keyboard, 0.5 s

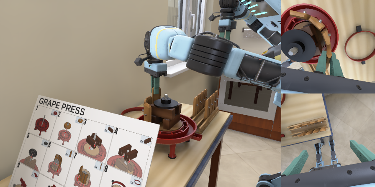R 434 88 1084, 0 100 0, 57 0 82, 110. L 58 255 820, 0 100 0, -41 0 91, 11. Base. Camera 1264, 0 31 95, 100 1 0

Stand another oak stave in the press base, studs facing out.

L> a2 f8 s4 q1 x11
